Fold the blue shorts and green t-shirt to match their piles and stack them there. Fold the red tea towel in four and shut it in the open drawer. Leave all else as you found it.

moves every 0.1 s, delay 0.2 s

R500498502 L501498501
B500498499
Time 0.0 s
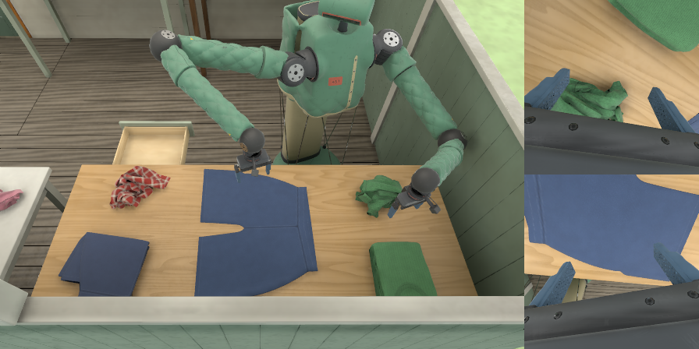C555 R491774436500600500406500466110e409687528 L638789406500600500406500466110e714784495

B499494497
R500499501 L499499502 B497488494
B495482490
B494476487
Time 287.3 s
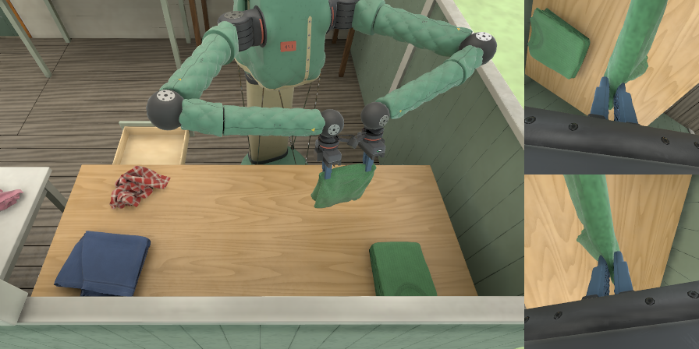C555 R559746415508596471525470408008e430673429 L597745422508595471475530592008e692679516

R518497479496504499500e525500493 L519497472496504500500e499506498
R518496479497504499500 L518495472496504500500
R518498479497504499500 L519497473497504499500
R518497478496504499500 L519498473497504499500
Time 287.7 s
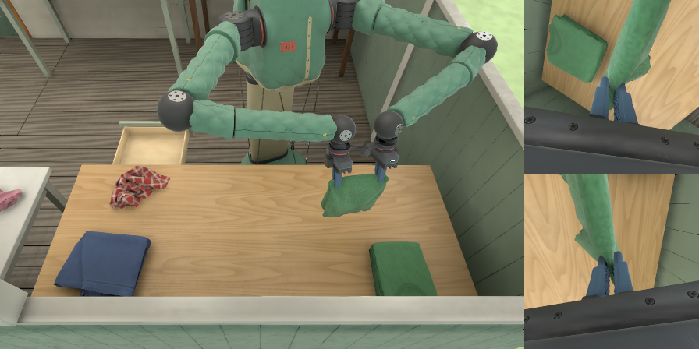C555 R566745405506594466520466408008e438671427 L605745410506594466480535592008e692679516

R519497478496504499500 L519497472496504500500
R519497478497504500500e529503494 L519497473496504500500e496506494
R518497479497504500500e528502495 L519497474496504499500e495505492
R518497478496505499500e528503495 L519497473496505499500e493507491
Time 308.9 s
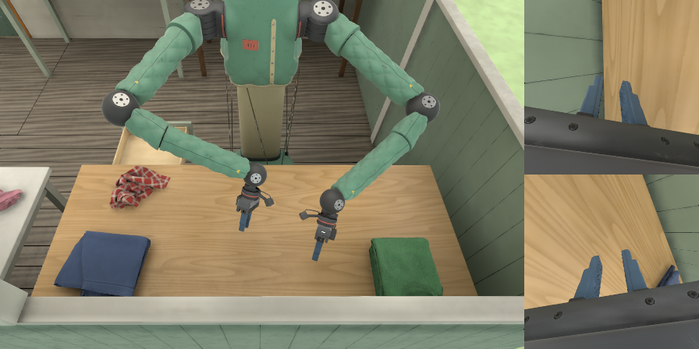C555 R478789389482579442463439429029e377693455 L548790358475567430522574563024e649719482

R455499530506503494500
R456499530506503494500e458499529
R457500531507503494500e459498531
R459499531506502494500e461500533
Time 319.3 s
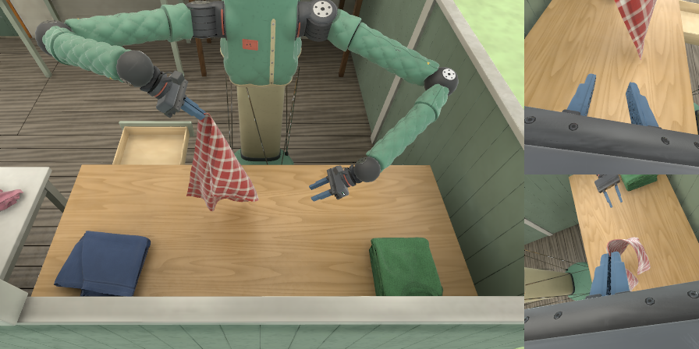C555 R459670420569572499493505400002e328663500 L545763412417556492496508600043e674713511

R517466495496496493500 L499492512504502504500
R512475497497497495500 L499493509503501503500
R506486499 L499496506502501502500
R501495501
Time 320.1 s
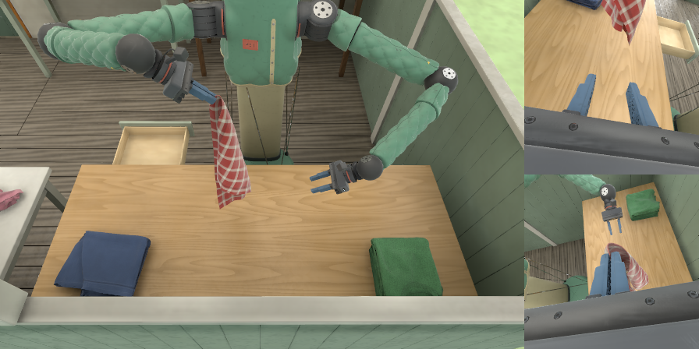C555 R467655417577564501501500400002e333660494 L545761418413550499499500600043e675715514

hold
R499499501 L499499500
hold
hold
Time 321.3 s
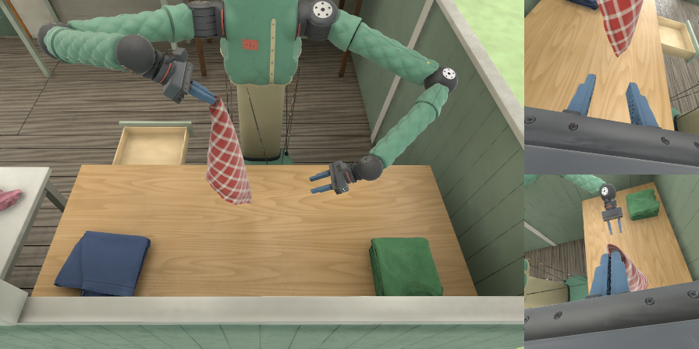C555 R467656417577564501501500400002e333660494 L545761417413550499499500600043e675715513

hold
hold
hold
hold
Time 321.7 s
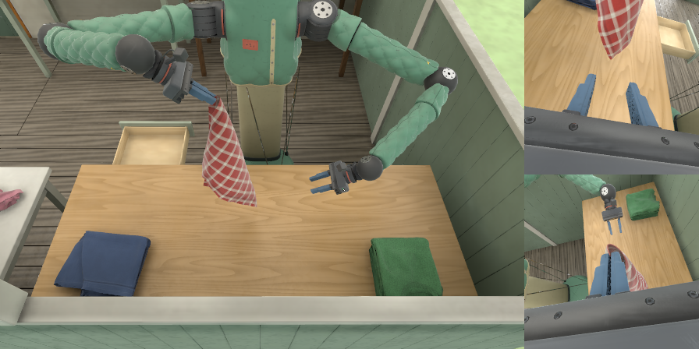C555 R467656417577564501501500400002e333660494 L545761417413550499499500600043e675715513

hold
hold
hold
hold
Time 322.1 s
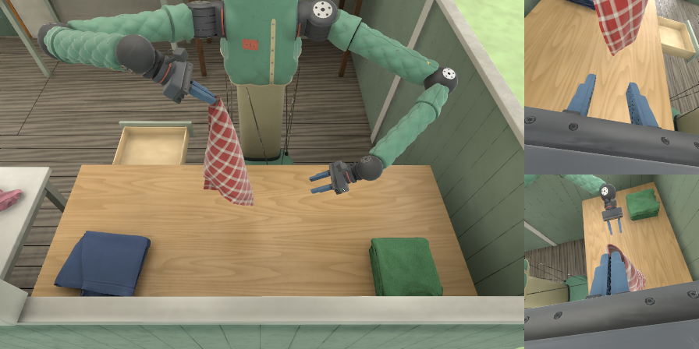C555 R467656417577564501501500400002e333660494 L545761417413550499499500600043e675715513

hold
hold
hold
hold
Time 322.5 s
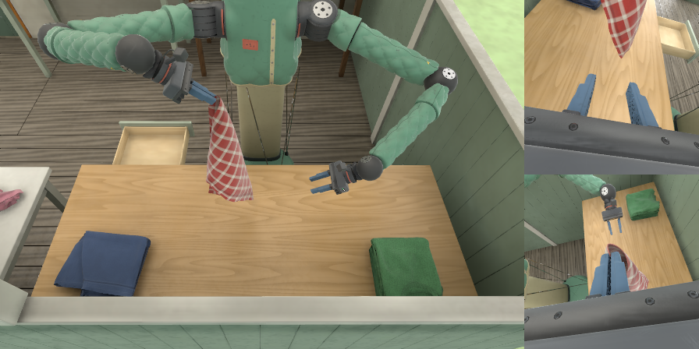C555 R467656417577564501501500400002e333660494 L545761417413550499499500600043e675715513

hold
hold
hold
hold
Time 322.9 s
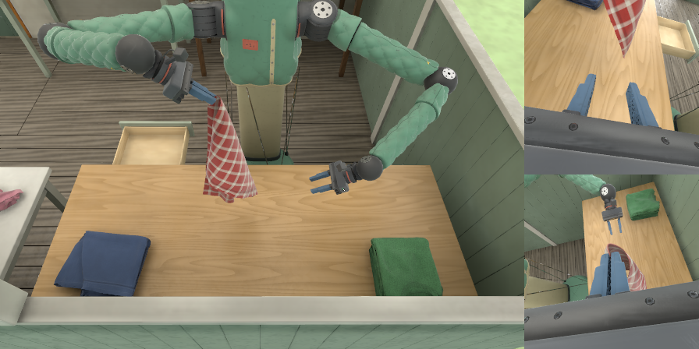C555 R467656417577564501501500400002e333660494 L545761417413550499499500600043e675715513

hold
hold
hold
hold
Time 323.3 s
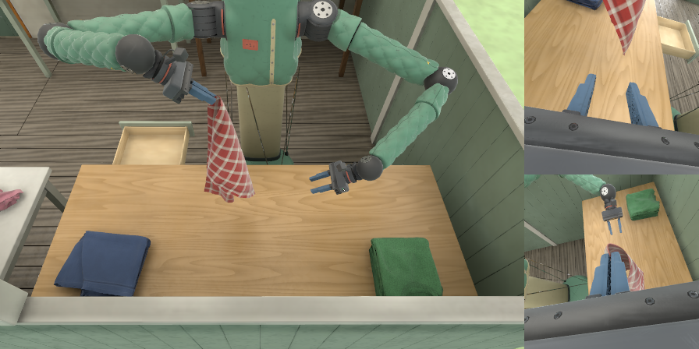C555 R467656417577564501501500400002e333660494 L545761417413550499499500600043e675715513

hold
hold
hold
hold
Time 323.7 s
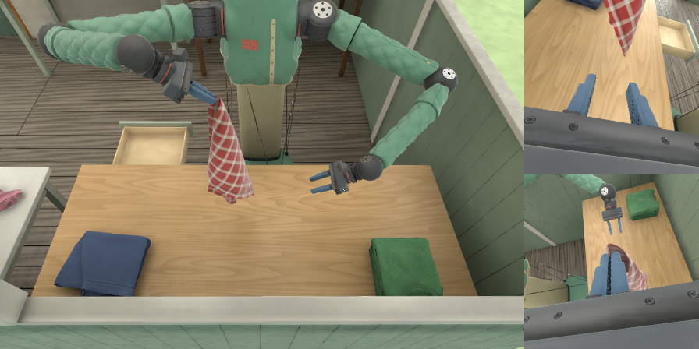C555 R467656417577564501501500400002e333660494 L545761417413550499499500600043e675715513

hold
hold
hold
hold
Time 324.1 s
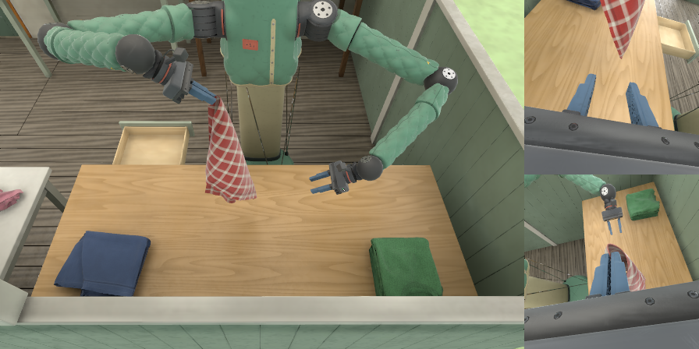C555 R467656417577564501501500400002e333660494 L545761417413550499499500600043e675715513

hold
hold
hold
hold
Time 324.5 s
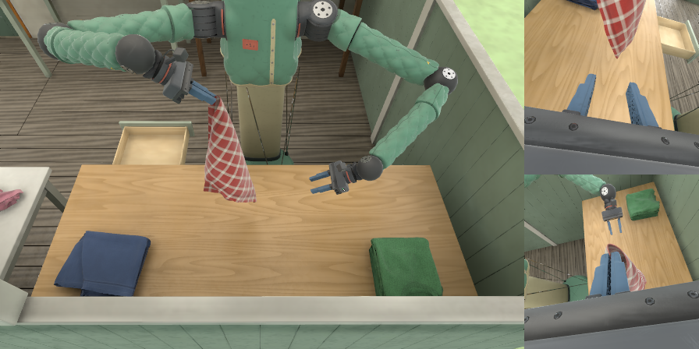C555 R467656417577564501501500400002e333660494 L545761417413550499499500600043e675715513

hold
hold
hold
hold
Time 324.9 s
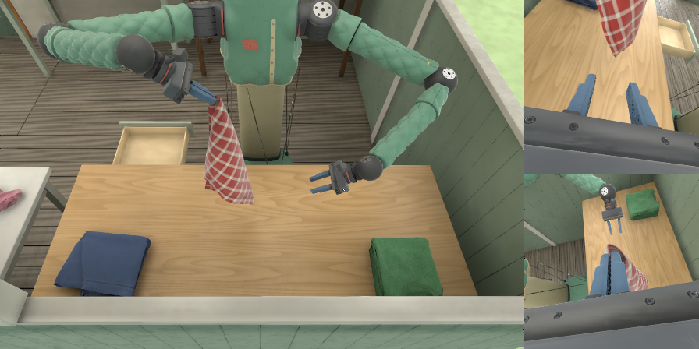C555 R467656417577564501501500400002e333660494 L545761417413550499499500600043e675715513

hold
hold
hold
hold
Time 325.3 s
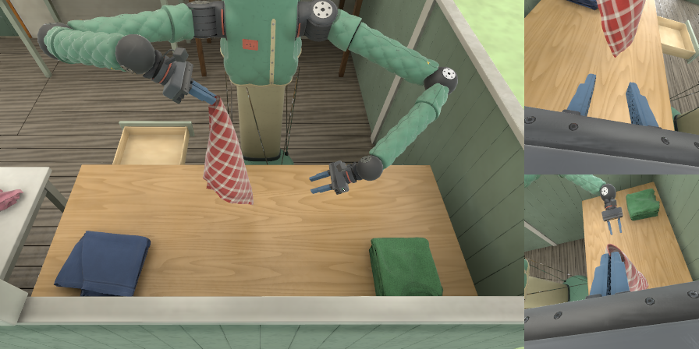C555 R467656417577564501501500400002e333660494 L545761417413550499499500600043e675715513

hold
hold
hold
hold
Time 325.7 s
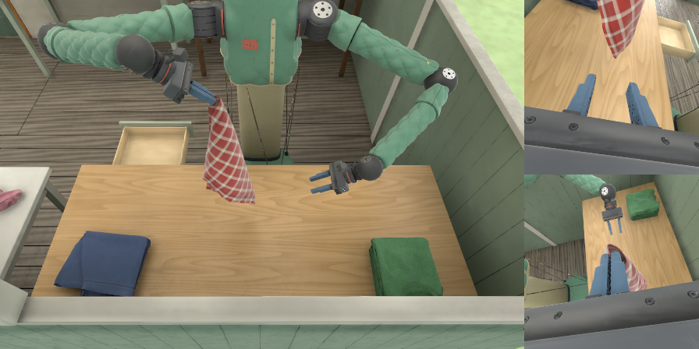C555 R467656417577564501501500400002e333660494 L545761417413550499499500600043e675715513

hold
hold
hold
hold
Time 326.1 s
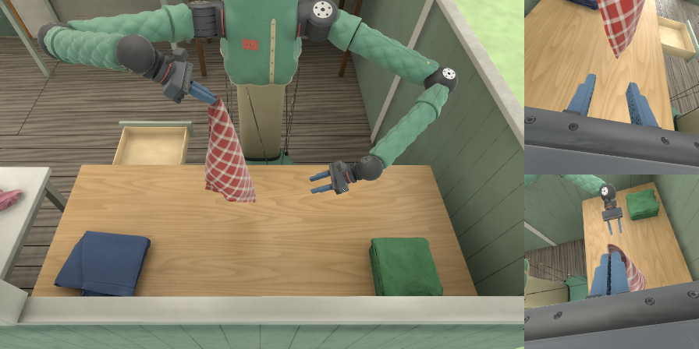C555 R467656417577564501501500400002e333660494 L545761417413550499499500600043e675715513

hold
hold
hold
hold
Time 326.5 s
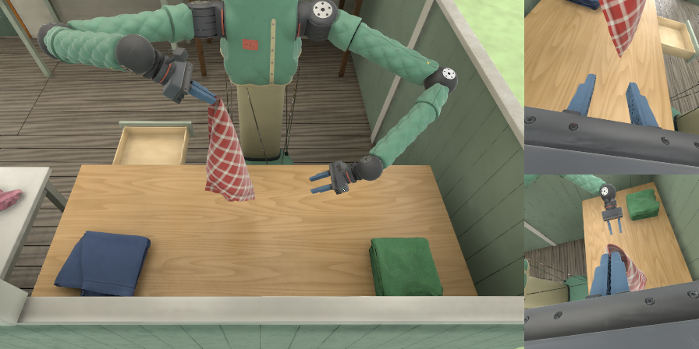C555 R467656417577564501501500400002e333660494 L545761417413550499499500600043e675715513

hold
hold
hold
hold
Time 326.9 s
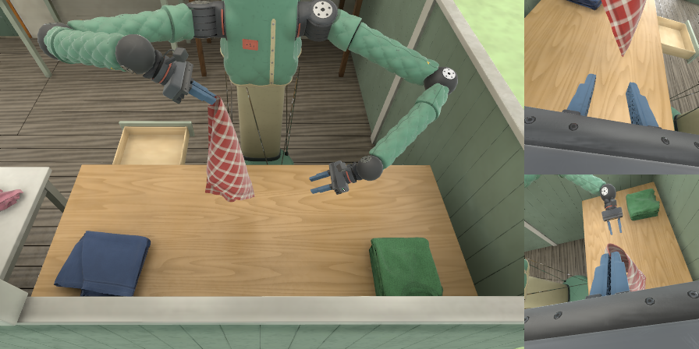C555 R467656417577564501501500400002e333660494 L545761417413550499499500600043e675715513

hold
hold
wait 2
R499498500500503500500 L499499502500499501500
R499498498500506500500 L498499503500497501500
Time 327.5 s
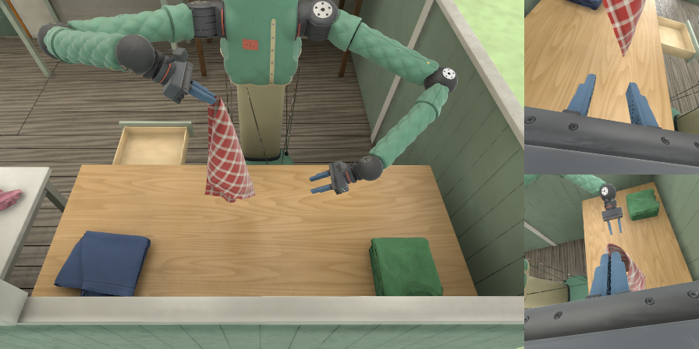C555 R467656417577564501501500400002e333660494 L545761417413550499499500600043e675715513

R500498497500510499500 L497500505499496502500
R500497496500513499500 L496500506499495503500e501502502
R500497495500514500500 L496500506499494504500
R500497494500515500500e501489503 L496499506499494503500
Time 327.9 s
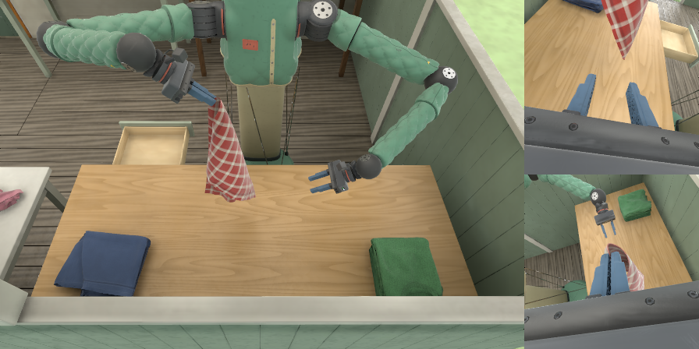C555 R467655415576564491487500401002e332659497 L544761419412547494494500600043e676715516

R500498494499515500500 L496501506500495503500
R500498494499515500500 L495501506500494504500
R500498494500514500500 L496501505500494504500
R501497493500514500500 L495500505499494503500
